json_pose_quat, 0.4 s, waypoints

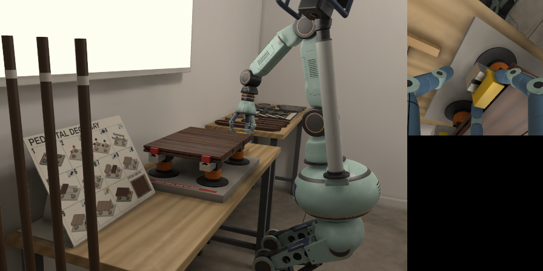R 295 -55 140, 3 18 -98, 2 98 18, 62, tips 0 -42 147, 31 22 145, -31 21 145. Base. Camera -100 1584 499, 33 -92 -22, -94 -34 5
{"arm": {"position": [0.295, -0.055, 0.140], "rotation": [0.015, 0.011, 0.996, 0.091], "gripper": 0.062, "thumb": [0.000, -0.042, 0.147], "index": [0.031, 0.022, 0.145], "middle": [-0.031, 0.021, 0.145]}, "base": [0.000, 0.000, 0.000]}

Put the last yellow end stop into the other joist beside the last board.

{"arm": {"position": [0.296, -0.056, 0.142], "rotation": [0.017, 0.012, 0.996, 0.083], "gripper": 0.061, "thumb": [0.000, -0.042, 0.146], "index": [0.025, 0.024, 0.145], "middle": [-0.028, 0.024, 0.146]}}
